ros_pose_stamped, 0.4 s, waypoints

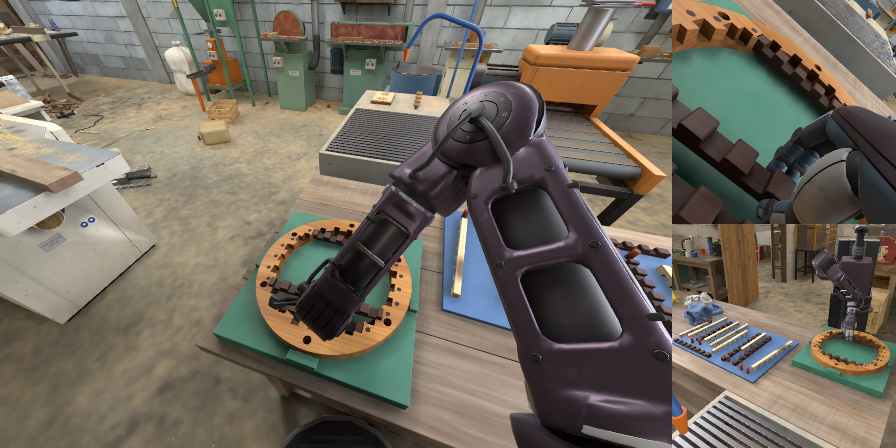R 381 15 70, 4 6 -100, 96 -26 2, 16, tips 12 24 104, 20 53 105, 5 52 105, -9 36 47, -18 35 42. Base. Camera 133 1 537, 71 1 -70, 2 -100 0
pose: {position: {x: 0.3813, y: 0.0150, z: 0.0700}, orientation: {x: -0.793, y: -0.608, z: -0.036, w: 0.012}}
gripper: {position: 0.0161}
thumb: {thumb_x: 0.0123, thumb_y: 0.0238, thumb_z: 0.1043}
index: {index_x: 0.0199, index_y: 0.0528, index_z: 0.1052}
middle: {middle_x: 0.0048, middle_y: 0.0520, middle_z: 0.1047}
ring: {ring_x: -0.0086, ring_y: 0.0359, ring_z: 0.0469}
little: {little_x: -0.0184, little_y: 0.0353, little_z: 0.0423}
base: {forward: 0.0000, left: 0.0000, turn_left: 0.000}

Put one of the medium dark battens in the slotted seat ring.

pose: {position: {x: 0.3808, y: 0.0147, z: 0.0630}, orientation: {x: -0.793, y: -0.607, z: -0.038, w: 0.016}}
gripper: {position: 0.0013}
thumb: {thumb_x: 0.0120, thumb_y: 0.0331, thumb_z: 0.1018}
index: {index_x: 0.0193, index_y: 0.0497, index_z: 0.1045}
middle: {middle_x: 0.0046, middle_y: 0.0465, middle_z: 0.1025}
ring: {ring_x: -0.0089, ring_y: 0.0353, ring_z: 0.0467}
little: {little_x: -0.0181, little_y: 0.0353, little_z: 0.0422}
base: {forward: -0.0001, left: -0.0002, turn_left: 0.000}
